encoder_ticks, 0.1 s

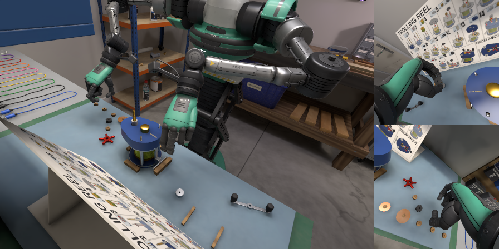R joints 92 67 -109 119 41 -54 72, 483 -234 113, 0 0 -100, 100 -1 0, 18, tips 17 24 106, 17 70 108, 7 43 74, -10 41 66, -21 39 59. L joints 78 43 -82 105 38 -85 85, 549 149 169, 4 1 -100, -93 -37 -4, 16, tips 15 -32 124, 24 -64 125, 6 -63 125, -9 -41 57, -21 -40 52. Torso joints 292. Base. Camera 857 358 525, -70 -38 -60, -56 82 12
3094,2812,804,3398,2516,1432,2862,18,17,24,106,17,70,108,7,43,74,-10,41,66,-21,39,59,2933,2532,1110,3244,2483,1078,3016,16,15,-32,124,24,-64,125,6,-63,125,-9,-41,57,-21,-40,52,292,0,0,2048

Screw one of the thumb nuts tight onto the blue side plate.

3094,2812,803,3398,2516,1433,2862,18,17,23,106,17,70,108,7,43,73,-10,41,66,-22,39,59,2939,2451,1124,3258,2491,909,3151,2,16,-42,121,23,-57,123,6,-57,123,-10,-42,56,-21,-41,51,292,0,0,2048
